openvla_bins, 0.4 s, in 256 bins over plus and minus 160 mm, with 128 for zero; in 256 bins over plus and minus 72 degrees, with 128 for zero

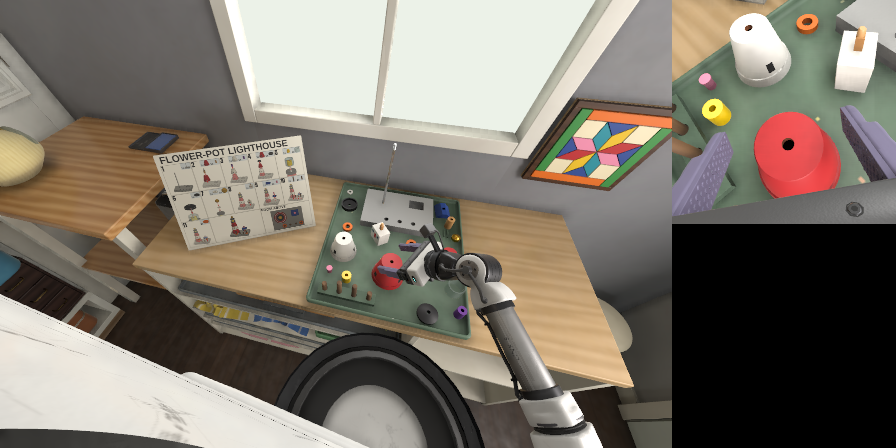R 155 92 682, -55 1 83, 69 -56 46, 86. Base. Camera 697, 0 -63 -78

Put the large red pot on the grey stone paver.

128 143 146 128 128 128 199 128 128 128
